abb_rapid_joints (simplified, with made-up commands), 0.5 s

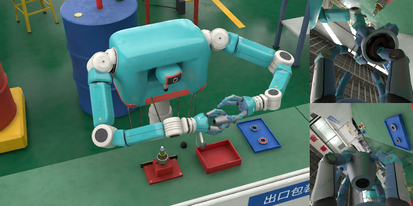R joints 48 20 -47 99 -91 34 43, 422 125 237, 5 99 -14, -98 2 -20, 51, tips 0 -31 122, 33 0 122, 0 34 123, -32 0 123. L joints 41 64 -42 108 -21 47 85, 418 133 284, -3 -100 -2, 18 1 -98, 74, tips 0 43 123, 44 0 123, 0 -44 123, -44 0 123. Torso joints 500. Base. Camera 1435 -474 1304, -73 23 -64, 32 95 -4
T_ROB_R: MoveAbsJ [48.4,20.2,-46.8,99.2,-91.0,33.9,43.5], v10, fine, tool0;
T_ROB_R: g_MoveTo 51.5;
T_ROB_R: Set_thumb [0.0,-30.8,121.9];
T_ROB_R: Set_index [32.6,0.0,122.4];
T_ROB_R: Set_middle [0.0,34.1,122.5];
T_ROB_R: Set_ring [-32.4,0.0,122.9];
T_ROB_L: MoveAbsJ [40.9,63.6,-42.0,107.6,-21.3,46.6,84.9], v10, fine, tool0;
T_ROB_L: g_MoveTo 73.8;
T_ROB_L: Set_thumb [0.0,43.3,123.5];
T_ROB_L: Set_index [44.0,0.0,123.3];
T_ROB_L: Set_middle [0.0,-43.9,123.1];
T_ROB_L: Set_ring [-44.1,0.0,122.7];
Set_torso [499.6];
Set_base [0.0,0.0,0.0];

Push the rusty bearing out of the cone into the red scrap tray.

T_ROB_R: MoveAbsJ [48.1,20.6,-47.0,100.1,-91.4,34.1,44.1], v10, fine, tool0;
T_ROB_R: g_MoveTo 37.0;
T_ROB_R: Set_thumb [0.0,2.0,103.9];
T_ROB_R: Set_index [-12.6,0.0,92.3];
T_ROB_R: Set_middle [0.0,-12.6,93.1];
T_ROB_R: Set_ring [12.4,0.0,92.1];
T_ROB_L: MoveAbsJ [40.4,64.5,-41.8,109.4,-21.9,44.5,84.6], v20, fine, tool0;
T_ROB_L: g_MoveTo 72.8;
T_ROB_L: Set_thumb [0.0,41.6,123.0];
T_ROB_L: Set_index [44.7,0.0,123.2];
T_ROB_L: Set_middle [0.0,-44.2,123.1];
T_ROB_L: Set_ring [-44.4,0.0,122.7];
